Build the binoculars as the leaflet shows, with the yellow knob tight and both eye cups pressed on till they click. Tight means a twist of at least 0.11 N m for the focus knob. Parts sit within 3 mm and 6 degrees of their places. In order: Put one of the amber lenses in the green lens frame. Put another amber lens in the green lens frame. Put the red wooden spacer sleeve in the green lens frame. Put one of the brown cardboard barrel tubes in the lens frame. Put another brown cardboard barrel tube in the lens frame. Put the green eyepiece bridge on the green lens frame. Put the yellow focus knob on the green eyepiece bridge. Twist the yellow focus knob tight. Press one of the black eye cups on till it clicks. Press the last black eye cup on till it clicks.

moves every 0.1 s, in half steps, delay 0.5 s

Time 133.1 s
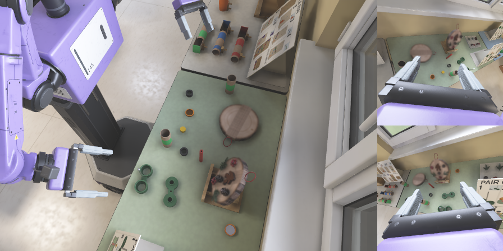C562 R449661303581557510496522402094e412579364 L511664430538562431426476437094e457645543

hold
hold
hold
hold
L499500498
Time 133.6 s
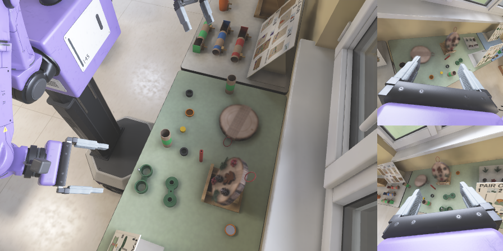C562 R449655303581557510496522402094e413571363 L510657430538562432426476437094e456639543

L500502496497498504500
L498506492492494511500
L496510489487490518500
L491516484481486528500
L489520479474482537500
L486524474470478546500
L484528470466474555500
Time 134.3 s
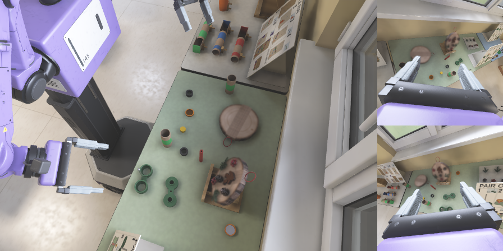C562 R449655303581557510496522402094e413572363 L510657430537562431427474437094e457639543

L483530468462470564500
L482534467459464575500
L483536464455460584500
L480538463452458592500
L481538465450454600500e515504494
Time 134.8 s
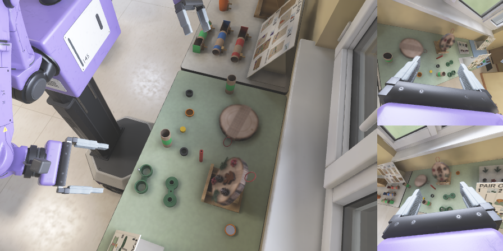C562 R449655303581557510496522402094e413572363 L509661426532560426442451435094e457639542

Re497502504 L482540467447452608500e512514493
L484542470448450617500e517516493
Re498498501 L486544474444448624500e516518491
Re500496500 L490544478444446631500e516520491
L492548486441444634500
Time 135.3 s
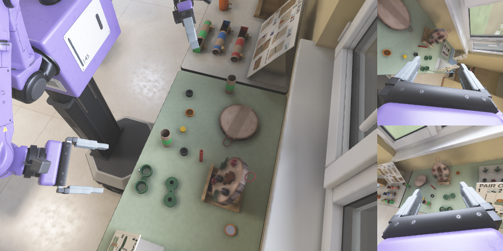C562 R449655303581557510496522402094e413572363 L504669418521548415507413452094e460638541

L496554493441442639500
L498560501438442641500
L499564510436442642500
L500570521432440642500e505536493
L499578532431438640500e499542494
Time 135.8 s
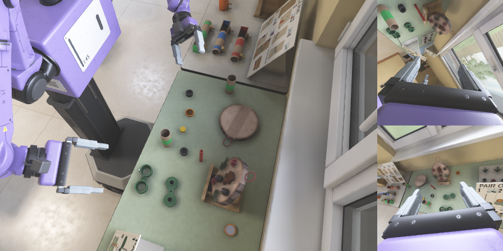C562 R449655303581557510496522402094e413572363 L501677412519531407582442497094e463641540

L497586540429436637500e494548494
L491590550428432630500e492544498
L485596560427430626500e489542497
L478600569427426617500e487542498
L470602575428424610500e485542497
